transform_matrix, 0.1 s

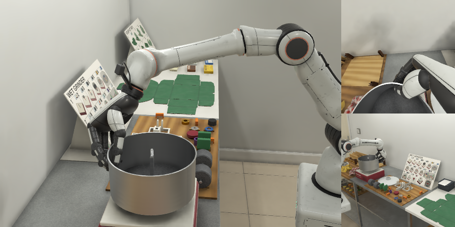R 698 368 980, -33 62 -71, 91 1 -41, 0, tips 14 54 175, 29 68 175, 5 80 181, -20 84 177, -40 75 156. Base. Camera 266 1207 1541, 27 -87 -41, -95 -30 1
matrix: 0.250 0.910 -0.331 0.698 0.785 0.010 0.620 0.368 0.567 -0.415 -0.712 0.980; gripper: 0.000; thumb: 0.014 0.054 0.175; index: 0.029 0.068 0.175; middle: 0.005 0.080 0.181; ring: -0.020 0.084 0.177; little: -0.040 0.075 0.156
base: 0.000 0.000 0.000

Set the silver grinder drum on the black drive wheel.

matrix: 0.283 0.883 -0.373 0.695 0.791 0.005 0.612 0.367 0.542 -0.469 -0.697 0.980; thumb: 0.025 0.088 0.162; index: 0.029 0.058 0.171; middle: 0.006 0.064 0.173; ring: -0.017 0.068 0.171; little: -0.039 0.071 0.154
